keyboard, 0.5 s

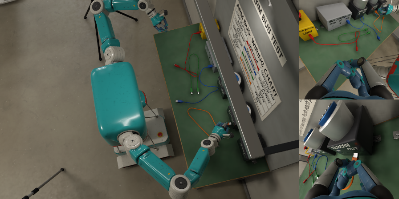R 251 1524 411, 58 40 71, -24 92 -32, 6, tips 0 9 110, -17 0 74, 0 29 127, 13 0 96. L -69 1392 957, 55 68 -50, 18 -67 -72, 22, tips 0 -6 112, -17 0 76, 0 -41 123, 12 0 97. Base. Camera 1577, -12 93 35, 99 12 0

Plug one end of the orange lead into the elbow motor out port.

R> d1 w2 k2 j1 x6 L> x15
